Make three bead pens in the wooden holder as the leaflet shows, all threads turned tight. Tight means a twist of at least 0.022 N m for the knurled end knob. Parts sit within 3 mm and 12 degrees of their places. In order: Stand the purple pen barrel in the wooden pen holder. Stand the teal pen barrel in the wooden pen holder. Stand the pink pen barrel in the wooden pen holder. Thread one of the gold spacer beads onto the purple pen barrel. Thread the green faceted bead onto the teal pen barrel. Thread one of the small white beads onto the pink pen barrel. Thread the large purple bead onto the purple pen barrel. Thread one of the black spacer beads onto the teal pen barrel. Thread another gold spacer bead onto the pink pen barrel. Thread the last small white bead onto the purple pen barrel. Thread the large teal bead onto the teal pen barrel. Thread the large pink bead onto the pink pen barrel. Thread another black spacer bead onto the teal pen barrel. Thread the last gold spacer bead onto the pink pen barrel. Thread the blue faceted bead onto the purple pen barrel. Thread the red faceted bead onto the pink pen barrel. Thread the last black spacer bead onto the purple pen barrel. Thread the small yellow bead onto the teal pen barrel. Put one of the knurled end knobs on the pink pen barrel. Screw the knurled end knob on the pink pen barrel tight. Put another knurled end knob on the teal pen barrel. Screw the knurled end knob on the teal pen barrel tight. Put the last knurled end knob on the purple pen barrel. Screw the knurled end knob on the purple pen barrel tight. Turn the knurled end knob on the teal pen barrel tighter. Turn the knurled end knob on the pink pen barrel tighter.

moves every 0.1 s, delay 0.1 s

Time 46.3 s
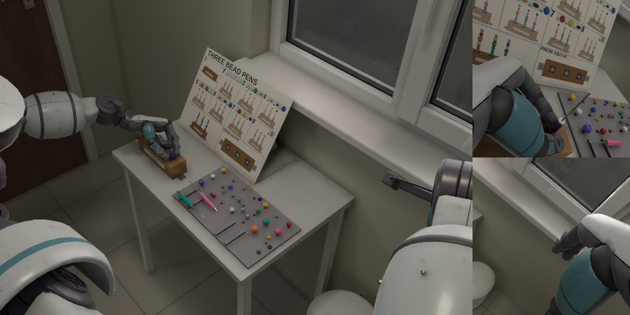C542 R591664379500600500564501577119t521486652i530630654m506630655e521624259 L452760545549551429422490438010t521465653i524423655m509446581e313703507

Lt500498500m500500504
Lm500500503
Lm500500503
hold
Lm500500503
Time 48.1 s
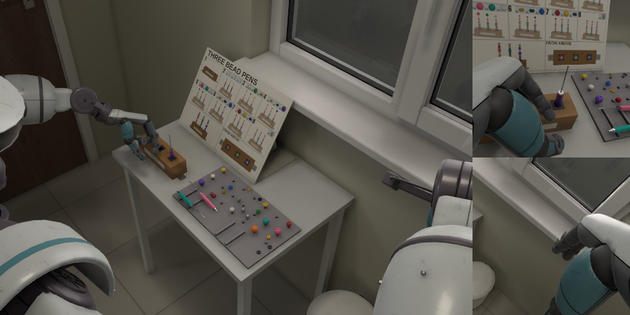C542 R591664379500600500564501577119t521486652i530630654m506630655e521624259 L434754539536580452425494434011t521464653i523419655m509446592e294681506

L502498469516499512500
L508499468516500511500
L513499468516500512500
L516500468516499512500
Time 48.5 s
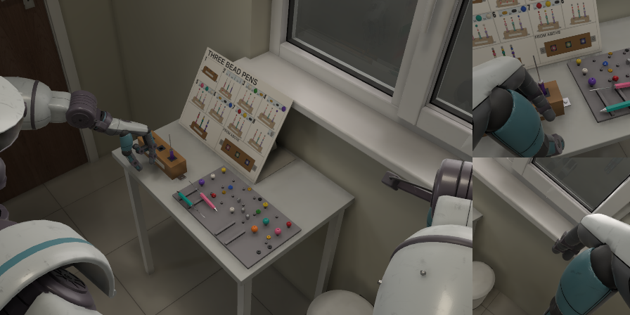C542 R591664379500600500564501577119t521486652i530630654m506630655e521624259 L434754527523593472426498432011t521464653i523419655m509446592e291677505

L519500469516499512500
L521502471516499512500
L524504474516499513500
L527507477516499513500e554528516
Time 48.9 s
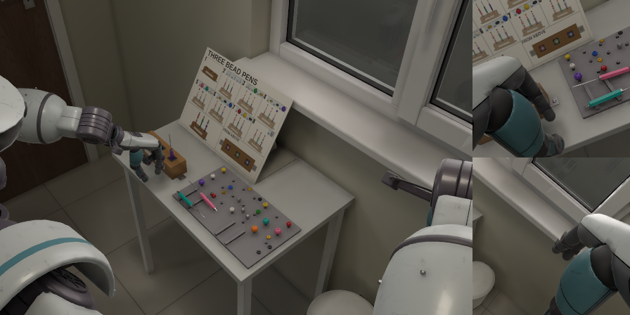C542 R591664379500600499564501577119t521486652i530630654m506630655e521624259 L441754515508599494428501431011t521464653i523419655m509446592e301684509

L530508481516499513500
L532509484517499513500
L534511485517499514500
L535512485516499514500e575525505
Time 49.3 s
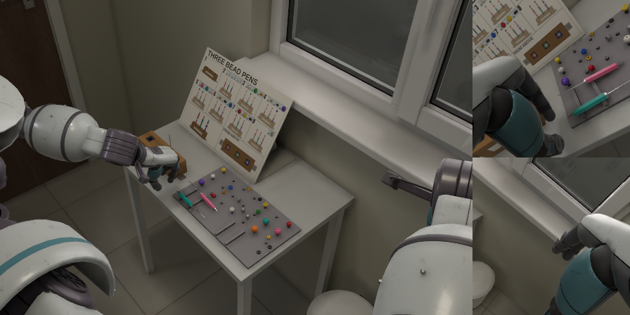C542 R591664379500600499564501577119t521486652i530630654m506630655e521624259 L452757509491598516429505430011t521464653i523419655m509446592e324696514

L535512486516499514500e575520502
L532511487515499513500e569517498
L526510489513500511500e556514496
L518507492509500508500e540508496
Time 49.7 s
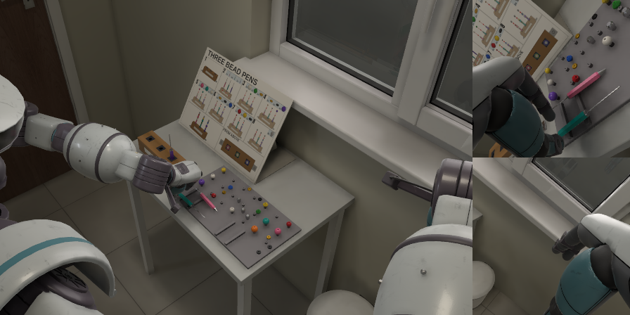C542 R591664379500600499564501577119t521486652i530630654m506630655e521624259 L465761504475590535429508430011t521464653i523419655m509446592e352705515

L509504496
hold
hold
hold
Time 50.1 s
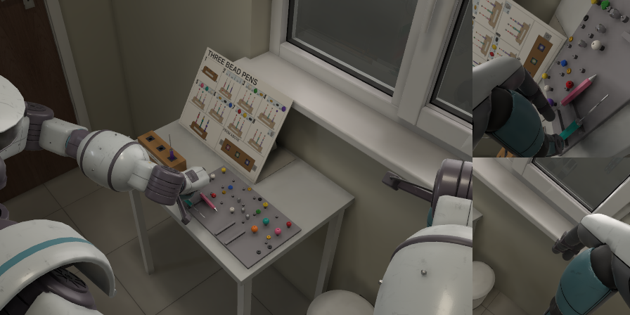C542 R591664379500600499564501577119t521486652i530630654m506630655e521624259 L468762503471587541429508430011t521464653i523419655m509446592e363707514

hold
L500508501
L499516501
L499520500
L500516500501500500500
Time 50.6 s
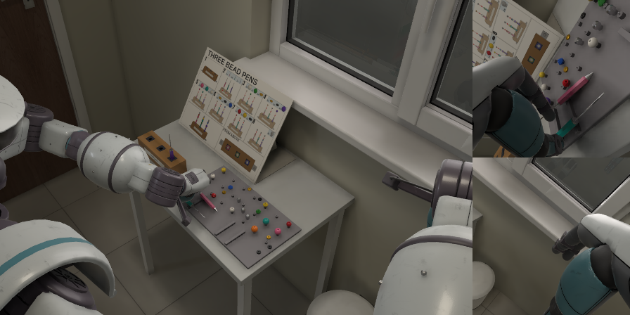C542 R591664379500600500564501577119t521486652i530630654m506630655e521624259 L468765503470586540429508430011t521464653i523419655m509446592e362708513

L500510500
hold
hold
Lt500497500i500503500
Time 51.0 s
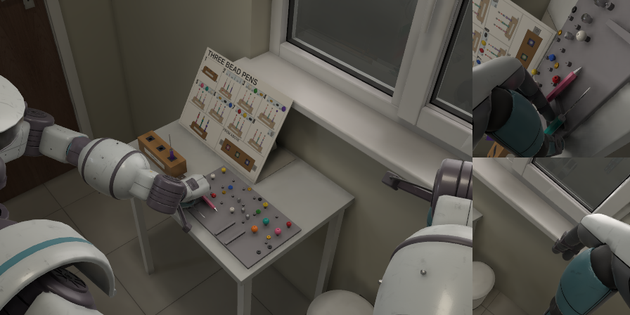C542 R591664379500600500564501577119t521486652i530630654m506630655e521624259 L468770503470586541429508430011t521464653i523419655m509446592e362710512

Lt500494500i501506500
Li501506500
Lt500495500i501506500
Lt500495500i501506500
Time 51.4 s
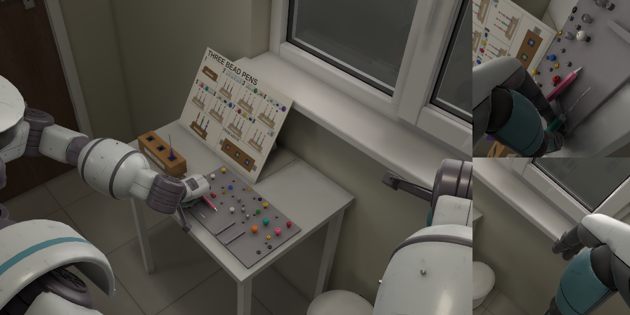C542 R591664379500600500564501577119t521486652i530630654m506630655e521624259 L468770503470586541429508430004t521460654i524424655m509446592e362710512

Lt500495500i501506500
Lt500498499i500503499
Lt501495498i501506498m500500499
Lt501493497i501508497m500501496
